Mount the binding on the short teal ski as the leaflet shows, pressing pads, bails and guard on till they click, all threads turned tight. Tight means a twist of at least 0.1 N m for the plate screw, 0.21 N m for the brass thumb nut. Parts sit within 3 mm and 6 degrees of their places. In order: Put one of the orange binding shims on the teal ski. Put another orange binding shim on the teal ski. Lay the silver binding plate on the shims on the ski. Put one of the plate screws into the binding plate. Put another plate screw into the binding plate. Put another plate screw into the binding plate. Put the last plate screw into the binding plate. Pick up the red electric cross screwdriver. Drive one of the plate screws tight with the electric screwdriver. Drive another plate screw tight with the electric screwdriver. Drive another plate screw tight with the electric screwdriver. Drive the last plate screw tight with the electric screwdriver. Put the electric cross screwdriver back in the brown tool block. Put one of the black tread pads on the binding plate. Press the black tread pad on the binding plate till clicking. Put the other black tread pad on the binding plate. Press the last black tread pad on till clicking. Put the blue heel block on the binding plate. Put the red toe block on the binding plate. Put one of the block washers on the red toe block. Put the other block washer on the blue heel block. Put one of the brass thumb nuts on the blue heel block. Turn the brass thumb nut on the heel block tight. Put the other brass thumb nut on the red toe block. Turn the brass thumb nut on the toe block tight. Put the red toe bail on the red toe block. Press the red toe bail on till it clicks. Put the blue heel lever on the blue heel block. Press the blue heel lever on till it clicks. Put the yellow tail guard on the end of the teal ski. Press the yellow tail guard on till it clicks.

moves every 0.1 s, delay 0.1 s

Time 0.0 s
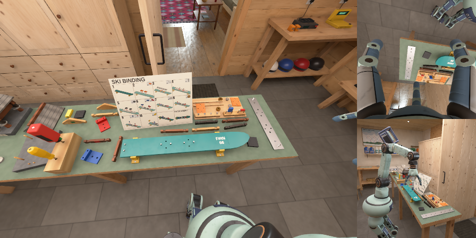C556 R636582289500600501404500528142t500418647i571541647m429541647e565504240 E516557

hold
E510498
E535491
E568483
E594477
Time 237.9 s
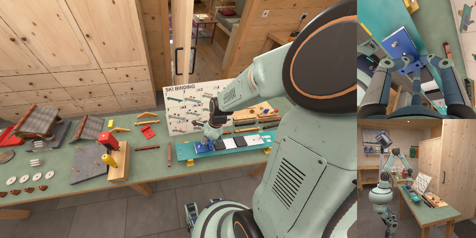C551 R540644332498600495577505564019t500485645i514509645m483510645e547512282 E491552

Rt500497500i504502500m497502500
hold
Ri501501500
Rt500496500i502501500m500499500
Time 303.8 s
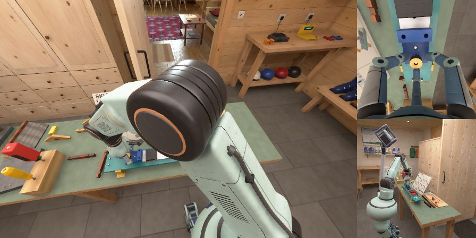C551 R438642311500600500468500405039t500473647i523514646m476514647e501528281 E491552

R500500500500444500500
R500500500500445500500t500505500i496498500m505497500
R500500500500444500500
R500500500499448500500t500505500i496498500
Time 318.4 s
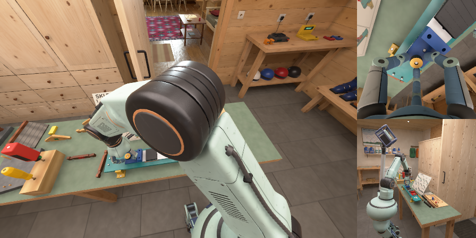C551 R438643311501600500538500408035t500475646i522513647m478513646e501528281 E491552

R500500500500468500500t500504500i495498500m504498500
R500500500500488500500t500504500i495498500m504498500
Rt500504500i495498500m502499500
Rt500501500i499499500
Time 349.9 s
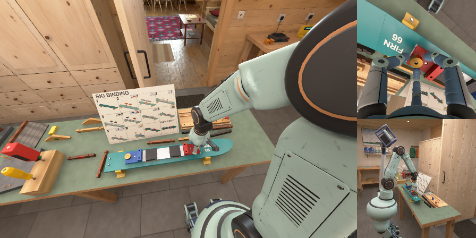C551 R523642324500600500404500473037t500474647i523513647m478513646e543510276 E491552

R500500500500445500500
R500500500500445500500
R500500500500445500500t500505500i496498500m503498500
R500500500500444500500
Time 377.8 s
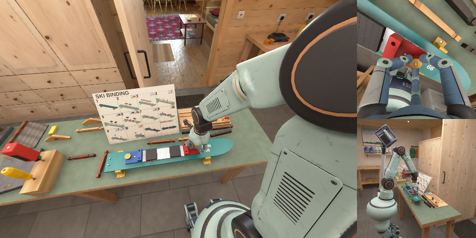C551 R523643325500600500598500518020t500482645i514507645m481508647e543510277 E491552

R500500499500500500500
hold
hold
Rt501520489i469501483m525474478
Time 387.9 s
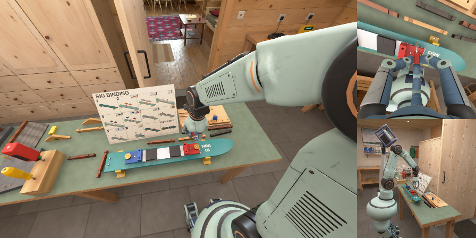C551 R517626328501600500599499488010t500488646i512507646m489507646e545507268 E491552

R474497479500516501500
R479497483500512501500t500510495i488491493m509494495
R485498488499509501500
R491499493499506500500
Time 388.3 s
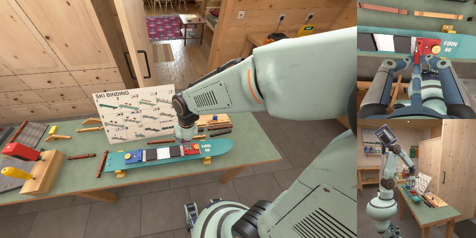C551 R507624320500600501595500468010t500488646i512507646m490506646e544506264 E491552

R495500496500503500500
R497500498
R499499499500501501500
hold
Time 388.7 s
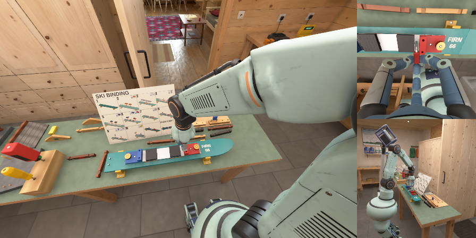C551 R504624318500600500593500464010t500488646i512507646m489507646e544506264 E491552

R500500500
hold
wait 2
R501502500
R503504500500500499500
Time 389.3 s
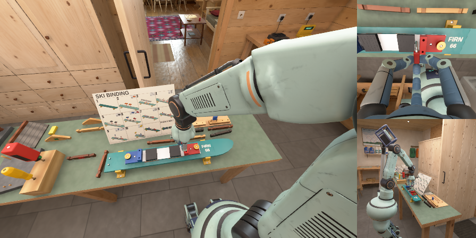C551 R504624318499600500593501463010t500488646i512507646m489507646e544506264 E491552

R508508500500501499500
R511512500500502499500
R511512500500503500500
R508510500
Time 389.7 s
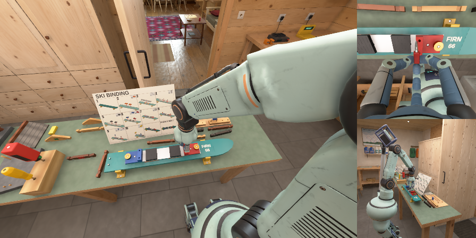C551 R508628318501600500592500462010t500488646i512507646m489507646e544506265 E491552

R504506500
R501502500500500499500
R500500500t501510495m508494495
hold
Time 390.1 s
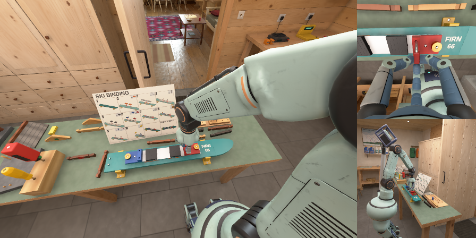C551 R509630318501600500592499461010t500488646i512507646m489507646e543507266 E491552

hold
hold
R500501500499501500500
R500502500
R500503500
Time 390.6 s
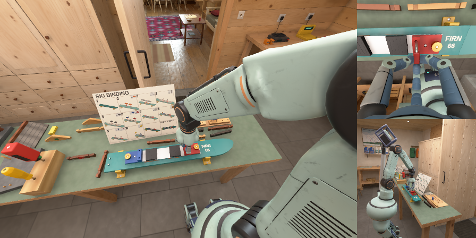C551 R509631318501600499592499460010t500488646i512507646m489506646e543507267 E491552

R500504500
R500505500t501511494m508494495
R501505500
R501505500
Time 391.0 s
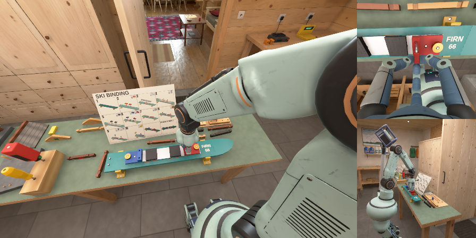C551 R509633318501600499592499460010t500488646i512507646m489506646e542507268 E491552

R500506499
R500506499
R500505500
R500505500
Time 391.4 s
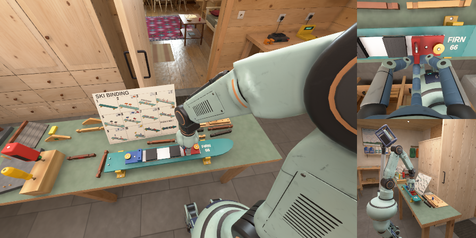C551 R510635318501600499592499460010t500488646i512507646m489506646e541508270 E491552

R500505500t501510495i487490492m507495496
Rt501511494m508494495
R500500500t501512494i485489490m510493494
Rt501514493i484488489m513492492
Rt501514493
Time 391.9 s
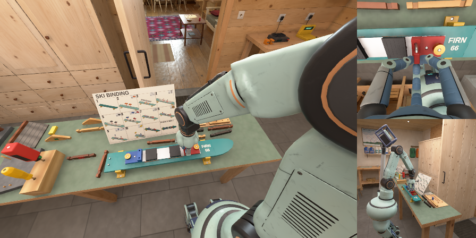C551 R509636318501600499592499460010t500488646i512507646m489506646e541508270 E491552

Rt501514493
Rt501514493m512492493
Rt501514493
Rt501513493m511493493
Rt501506497i492494496m505496497
R500500500t500499500i501500500m499500500
Rt500498500i502501500m498501500
R500500500t500496500i504502500m497502500
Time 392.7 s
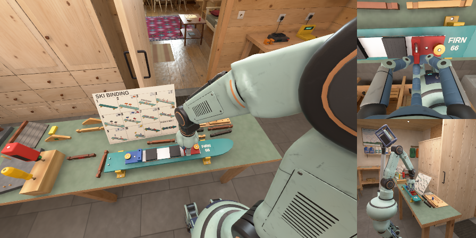C551 R509636318501600499592499460013t500486646i513507646m488507646e541508270 E491552

Rt500490500i508505500m492505500
Rt500490500i508505500
Rt500494500i504503500
Rm497502501
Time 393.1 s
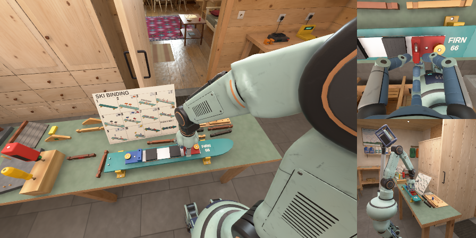C551 R509636318501600499592499460030t500477646i521512646m482511646e541508270 E491552

Ri500500501
hold
hold
R500499500
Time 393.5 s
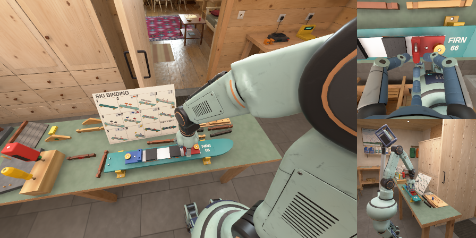C551 R509636318501600499592499460032t500476646i521512647m480512647e541508270 E491552

R500496500
R500491501
R500487504500500501500
R500485509
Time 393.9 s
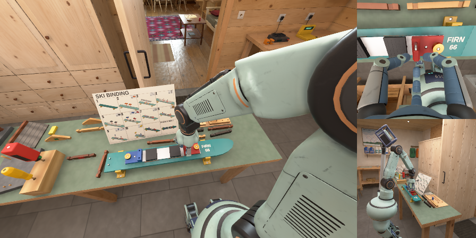C551 R509633319501600499592499460032t500476646i521512647m480512647e542508269 E491552

R499491516
R497498521
R498504517501500501500
R499507510
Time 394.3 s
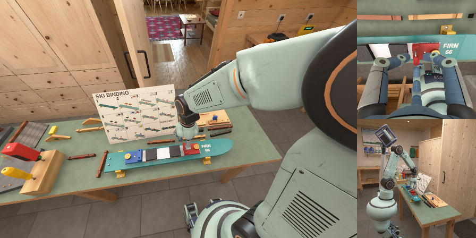C551 R509630325500600499592500460032t500476646i521512647m480512647e542508270 E491552

R500508504
R500509501
R499511500m499500501
R499514501
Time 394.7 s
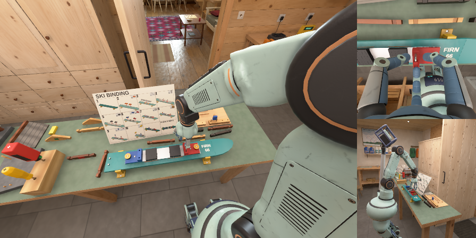C551 R509632327499600500592501460031t500476646i521512647m481511644e540509274 E491552

R500516502m497501504
R500518502m496501506
R499518503m494502508
R499518504
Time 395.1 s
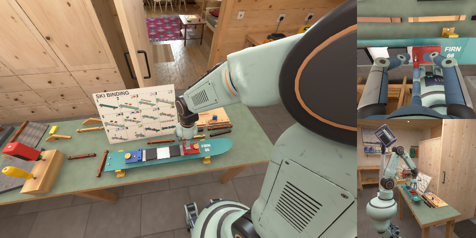C551 R508634327499600498592500460030t500476646i521512647m483510640e540510275 E491552

Rm491504511
Rm490504512
Rm489505513
Rm488505513
hold
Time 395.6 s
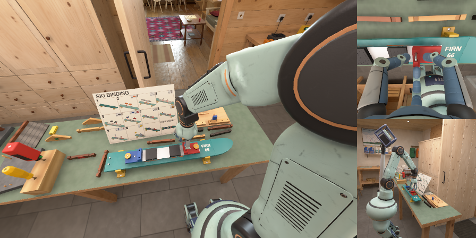C551 R508634327499600498592500460029t500476646i521512647m484510641e539510276 E491552

hold
R499516505
R499509505m487505511
R500502505
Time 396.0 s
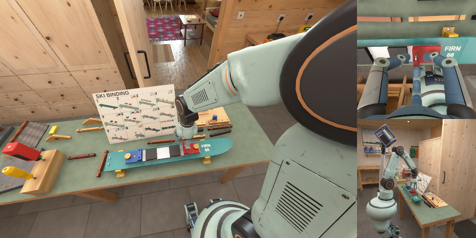C551 R508633327499600498592500460029t500476646i521512647m484510644e540509275 E491552

R500492504m487505508
R501482502m487504505
R505479504502496500500m494502501
R510484509501491500500m505498496
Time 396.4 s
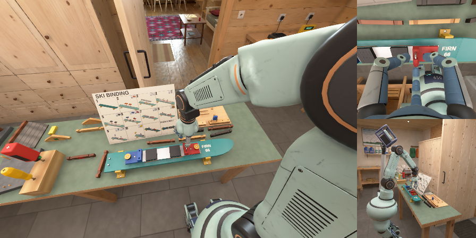C551 R509627328499600500592501460038t500476646i521512647m471514652e542508271 E491552

R519495519500483500500m508498495
R526503527500476500500m507498495
R532508532500471500500
R535511534500469499500
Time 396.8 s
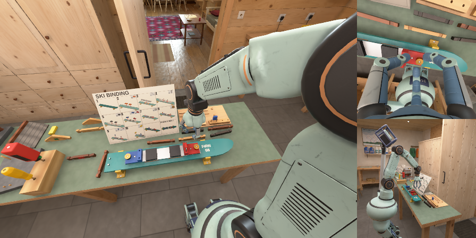C551 R518625336499600500599501488032t500476646i521512647m479512647e544508272 E491552

R536512535501468499500
R535512535501468500500
R535512534500468500500
R536512535500467500500
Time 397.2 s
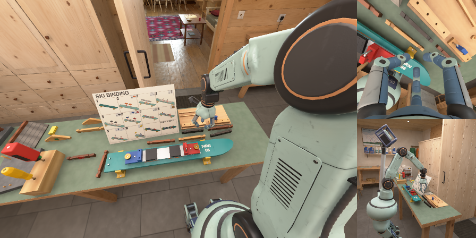C551 R534630352499600499594501534032t500476646i521512647m480512646e545513283 E491552

R536512536501467500500
R535512535501468499500
R534511533501469499500
R532510531501471500500
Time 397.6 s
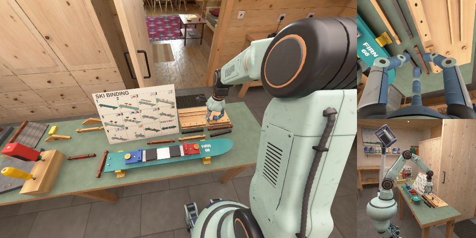C551 R549635367499600499567501574032t500476646i521512647m480512646e550520296 E491552

R525509524501477500500
R518507518501483500500
R510503510501490499500
R505502505500495499500
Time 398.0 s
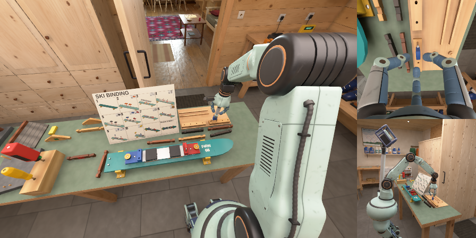C551 R559639377499600500541501591032t500476646i521512647m480512646e554526304 E491552

R502501503500498500500
hold
hold
R500500499
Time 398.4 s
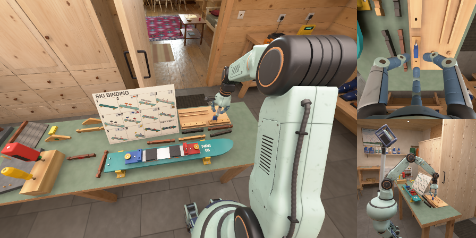C551 R560639378499600500539501592032t500476646i521512647m480512646e555528306 E491552

hold
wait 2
R500502500500499500500
R500505500
R500511499500499499500
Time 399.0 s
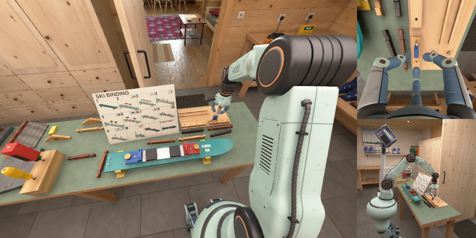C551 R560639378499600500538501592032t500476646i521512647m480512646e555528306 E491552

R500516499
R500518499
R500516500
R500511500
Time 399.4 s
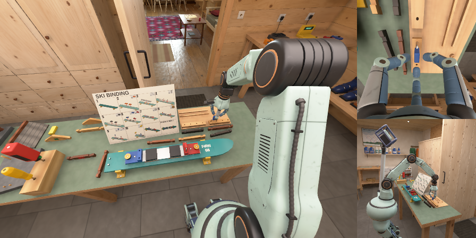C551 R560645377500600500537500593032t500476646i521512647m480512646e555530308 E491552

R500506500
hold
hold
R500500500t500504500i495497499m504498500
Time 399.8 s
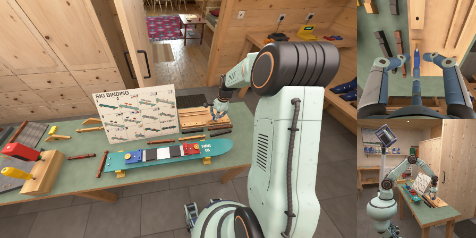C551 R560648377500600500537500593032t500476646i521512647m480512646e555531309 E491552

hold
Rt500504500i495497500m504498500
Rt500504500i496498500m504498500
Rt500504500i496498500m504498500
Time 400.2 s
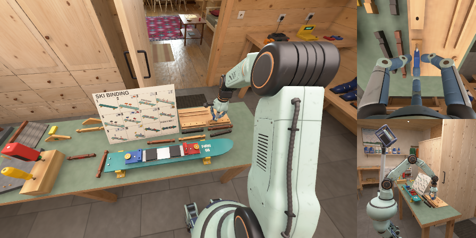C551 R560648377500600500537500593023t500481646i516509646m483510646e555531309 E491552

Rt500504500i496498500m504498500
Rt500504500i496498500m504497500
Rt500504500i496498500m504497500
Rt500499500i500499500m504497500
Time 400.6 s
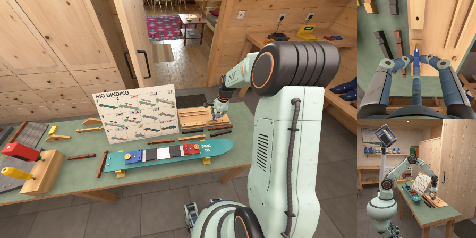C551 R560648377500600500537500593014t500485647i513508647m487507647e555531309 E491552

Rt500502499i496497498m504498498
Rt500509495i489493493m510494493
Rt500515492i482490488m516491489
Rt500515492i482489488m516491489
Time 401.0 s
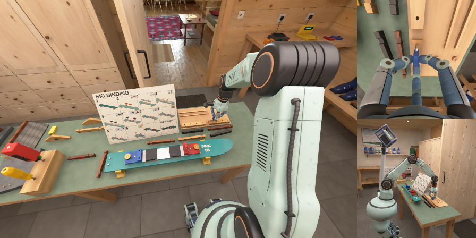C551 R560648377500600500537500593010t500486646i511507646m490505645e555531309 E491552

Rm515492491
hold
hold
R500498500i484488489
R500495500
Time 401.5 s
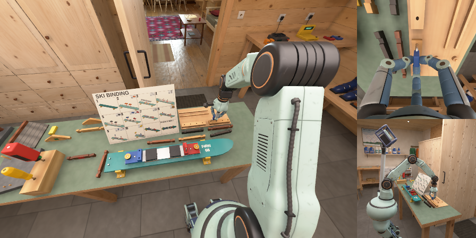C551 R560648377500600500537500593008t500487645i510507646m491505645e555531309 E491552

R500486500
R499476499
R495470497500498500500
R488470493500495500500
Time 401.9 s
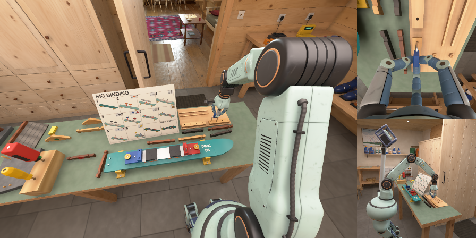C551 R560641377500600500537500593008t500487645i510507646m491505645e555529307 E491552

R478478487500490500500
R469485481500486500500
R463490478500484500500
R460493476500482500500
